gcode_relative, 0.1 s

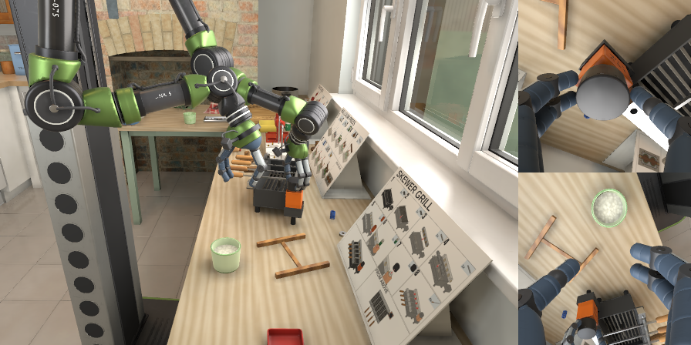R 362 -123 1000, -8 3 -100, -94 34 8, 51, tips 0 -35 145, 12 34 146, -12 34 146. L 509 99 896, 0 -1 -100, -51 86 -1, 52, tips 0 35 145, 12 -34 147, -12 -34 146. Base. Camera 466 -954 1371, -6 92 -39, 100 7 1

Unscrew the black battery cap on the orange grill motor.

T1 G91 G1 X0.0 Y0.0 Z0.0 A0.0 B0.0 C0.0 S51.9
T2 G91 G1 X0.8 Y0.3 Z-0.1 A0.1 B-0.3 C-0.6 S43.4
T2 M100 (thumb) 0.0 -1.6 -0.8
